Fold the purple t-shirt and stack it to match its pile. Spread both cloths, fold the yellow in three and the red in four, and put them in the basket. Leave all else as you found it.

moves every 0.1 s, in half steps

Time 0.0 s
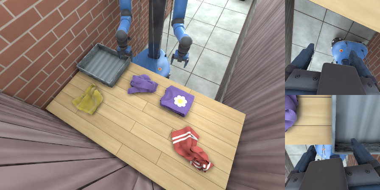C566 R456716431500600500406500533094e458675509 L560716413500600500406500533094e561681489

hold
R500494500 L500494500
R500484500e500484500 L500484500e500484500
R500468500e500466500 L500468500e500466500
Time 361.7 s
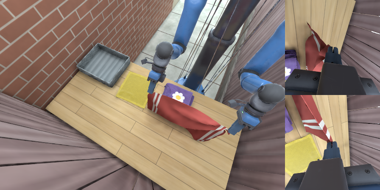C566 R500662327473584452458445427002e549663408 L594662272472584453458446427002e642663353

R488516477 L486514478502500499500
R488516477 L488516477
R488514477500500500500 L488516477
R489514479 L489514479
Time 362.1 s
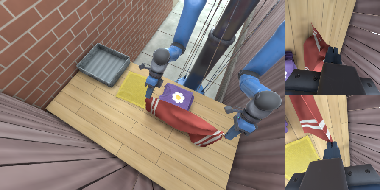C566 R497666322474584453458446427002e547662405 L590666267473585454457447427002e640662350

R490514481 L491514482
R489514483 L491514482
R488514482 L488514482
R490514481 L488514482
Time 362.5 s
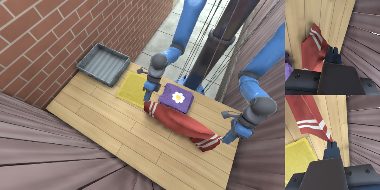C566 R495669317474584453458446427002e546661403 L588669263473584454458446427002e639662348

R490514481 L490514481
R490514481 L490514481
R490514481 L490514481
R491514482 L490514481
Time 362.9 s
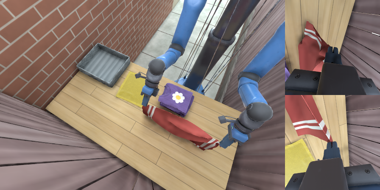C566 R492673313474584453458446427002e545661401 L585673259473584454458446427002e638661346

R489514483 L490514481
R488514482 L488514482
R490514481 L489514483
R490516481 L491514482
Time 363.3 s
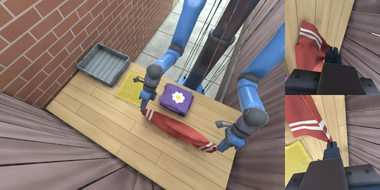C566 R490676309474584453458446427002e543660398 L583676254473584454458446427002e636660344

R491518482 L491516482
R491516482 L490516481
R491516482 L491516482
R491516482 L491516482
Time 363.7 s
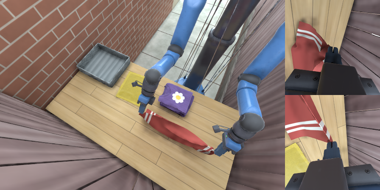C566 R487680305474584453458446427002e542658396 L581680250473584454458446427002e635659341

R491516482 L491518482
R488516482 L490518481
R488516482 L490516481
R491518482 L491516482
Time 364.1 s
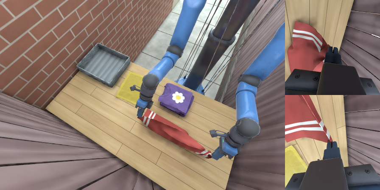C566 R485684300474584453458446427002e540657393 L578684246473585454458447427002e634657339

R491518482 L489516483
R491516482 L489516483
R491514482 L490516481
R491516482 L491516482
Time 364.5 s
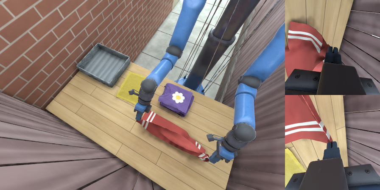C566 R483688296474584453458446427002e539655391 L576688242473584454458446427002e632656336

R490516481 L491516482
R490516481 L490516481
R491516484 L491516482
R495510491 L495510491
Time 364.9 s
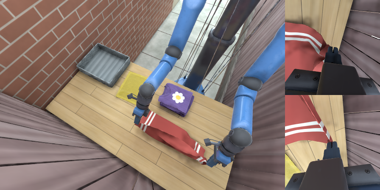C566 R480692292474584453458446427002e537653387 L573692238473584454458447427002e630654333

hold
hold
R501498502
hold
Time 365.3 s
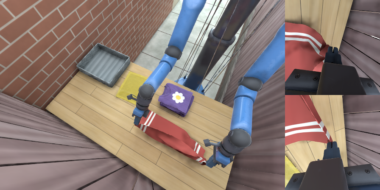C566 R480692292474584453458446427002e537653387 L573692237473584454458446427002e630653333

hold
hold
hold
R505490509 L505482509
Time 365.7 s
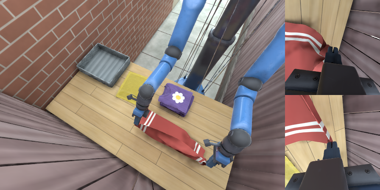C566 R480692292474584453458446427002e537653387 L573692237473584454458446427002e630653333

R509480518 L510466519498500501500
R512478523 L513460525496500502500
R512478523 L514460526496500502500
R512478523 L512460523496500502500
